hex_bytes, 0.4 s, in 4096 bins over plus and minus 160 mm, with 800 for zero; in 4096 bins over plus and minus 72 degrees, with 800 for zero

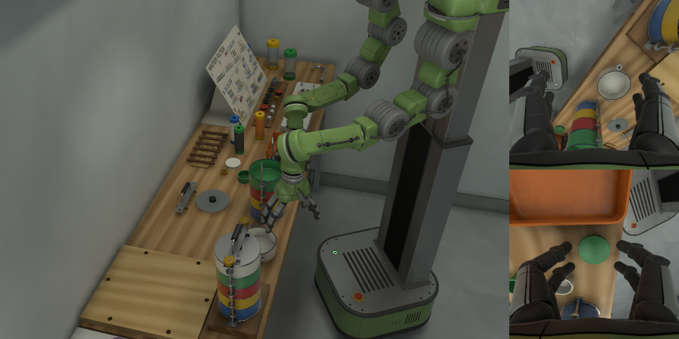R 131 1188 1473, 0 100 0, 97 0 -24, 65, tips 18 -40 147, 18 41 147, -18 41 146, -18 -40 147. L 94 1033 1046, 0 100 0, -94 0 -35, 126, tips 18 74 147, 18 -74 147, -18 -74 147, -18 74 147. Base. Camera 1224, 0 63 77, 100 1 0

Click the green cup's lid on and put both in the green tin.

7FC8058E980080080099280084F8018007B88008007B9800800847800800800800800800800000800800800800800800800800800800800800800800800
